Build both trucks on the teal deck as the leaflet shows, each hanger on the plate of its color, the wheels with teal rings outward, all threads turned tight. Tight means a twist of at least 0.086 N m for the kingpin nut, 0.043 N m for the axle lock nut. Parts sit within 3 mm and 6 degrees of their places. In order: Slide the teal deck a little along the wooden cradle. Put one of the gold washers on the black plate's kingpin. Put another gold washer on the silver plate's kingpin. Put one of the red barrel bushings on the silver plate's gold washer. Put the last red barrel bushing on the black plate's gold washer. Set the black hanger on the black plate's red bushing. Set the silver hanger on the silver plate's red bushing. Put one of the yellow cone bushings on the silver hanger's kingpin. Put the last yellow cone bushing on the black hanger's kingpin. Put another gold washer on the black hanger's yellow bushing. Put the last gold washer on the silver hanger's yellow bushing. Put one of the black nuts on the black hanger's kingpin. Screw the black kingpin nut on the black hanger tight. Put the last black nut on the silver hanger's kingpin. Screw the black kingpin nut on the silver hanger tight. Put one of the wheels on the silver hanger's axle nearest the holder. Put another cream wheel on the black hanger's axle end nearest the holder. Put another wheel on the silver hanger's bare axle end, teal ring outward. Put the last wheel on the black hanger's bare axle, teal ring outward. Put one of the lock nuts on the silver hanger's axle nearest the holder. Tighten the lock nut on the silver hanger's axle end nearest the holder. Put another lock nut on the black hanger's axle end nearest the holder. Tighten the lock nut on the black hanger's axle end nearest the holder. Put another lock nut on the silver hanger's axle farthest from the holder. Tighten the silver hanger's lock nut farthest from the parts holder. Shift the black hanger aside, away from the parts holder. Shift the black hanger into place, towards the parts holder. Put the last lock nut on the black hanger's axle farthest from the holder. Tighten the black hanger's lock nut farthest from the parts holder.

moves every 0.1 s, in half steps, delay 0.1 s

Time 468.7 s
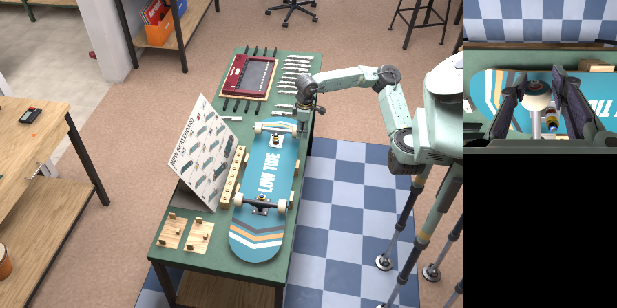C546 R556811568500600500476500403038e641768595

R499504503486498504500
R498506508474498507500
R498506508477500505500
R499502503491500501484
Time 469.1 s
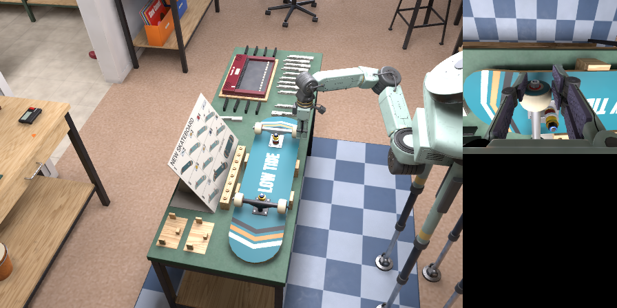C546 R556812569498600491477491403038e643772596

R500502500
R500506500498500501500
R502506503486500504500
R503506508473502505500
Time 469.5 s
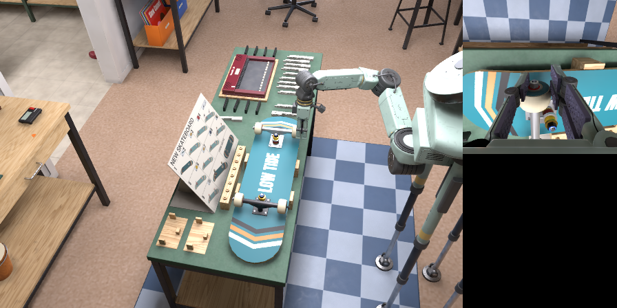C546 R556812569497599486478485404031e643774597

R503506508464502506500
R503506508462502507500
R503506508464502506500
R502508506467502507500
